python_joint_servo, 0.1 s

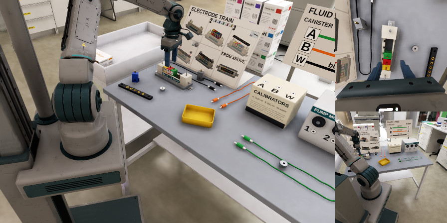R joints -82 46 -56 93 42 64 60, 440 389 102, 0 0 -100, -70 -71 0, 52. Torso joints 534. Base. Camera 163 -617 637, 20 75 -62, 97 -23 4
arm.servo_j([-1.433, 0.802, -0.978, 1.625, 0.726, 1.119, 1.038])
arm.gripper.move(0.052)
torso.move(0.534)
base.move(0.000, 0.000, 0.000)

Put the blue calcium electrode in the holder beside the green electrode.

arm.servo_j([-1.473, 0.716, -0.913, 1.697, 0.640, 1.058, 0.729])
